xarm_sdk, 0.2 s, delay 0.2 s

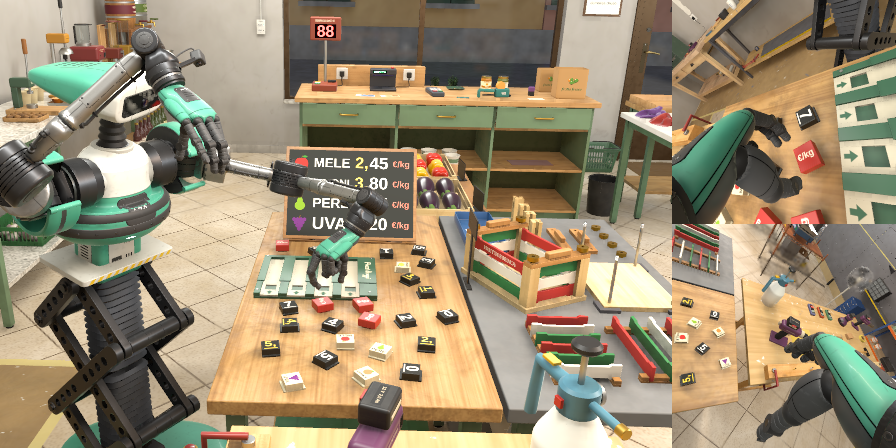R 515 -153 462, 0 0 -100, 100 0 0, 96, tips 15 -12 123, 21 106 124, 4 106 125, -13 107 122, -28 104 102. L 537 223 83, 0 -1 -100, 47 88 -1, 49, tips 15 -15 125, 24 -79 126, 6 -79 125, -10 -40 66, -21 -39 59. Base. Camera 1392 -972 775, -54 77 -35, 82 58 2
right.set_servo_cartesian([515.5, -153.2, 461.8, -179.9, 0.1, 90.0])
right.set_gripper_position(850)
right.move_thumb(14.9, -12.0, 123.1)
right.move_index(21.1, 105.6, 124.2)
right.move_middle(3.9, 106.3, 125.3)
right.move_ring(-12.6, 106.7, 121.6)
right.move_little(-28.2, 104.4, 102.2)
left.set_servo_cartesian([537.3, 223.1, 83.0, -179.7, 0.2, 152.1])
left.set_gripper_position(438)
left.move_thumb(14.6, -14.9, 124.6)
left.move_index(23.9, -79.3, 125.8)
left.move_middle(6.3, -79.3, 125.4)
left.move_ring(-9.6, -40.2, 65.8)
left.move_little(-21.5, -39.1, 59.3)
base.move(0.0, 0.0, 0.0)

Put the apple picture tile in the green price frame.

right.set_servo_cartesian([515.4, -153.3, 461.8, -179.8, 0.0, 90.0])
left.set_servo_cartesian([604.5, 160.5, 85.3, -179.6, 0.5, 186.2])
left.set_gripper_position(440)
left.move_thumb(14.7, -14.6, 124.6)
left.move_index(23.9, -79.5, 125.8)
left.move_middle(6.3, -78.9, 125.3)
left.move_ring(-9.7, -40.4, 65.8)
left.move_little(-21.3, -39.1, 59.4)
